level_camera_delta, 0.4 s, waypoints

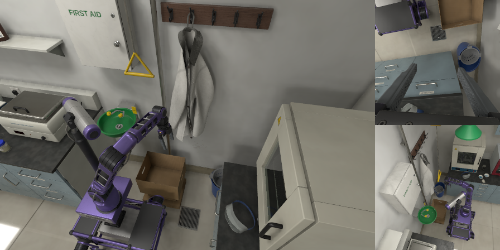R -119 979 779, 15 98 -10, 46 2 89, 80. Camera 2047, 0 72 69, 100 0 0

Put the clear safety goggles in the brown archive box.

R610534402496512493500
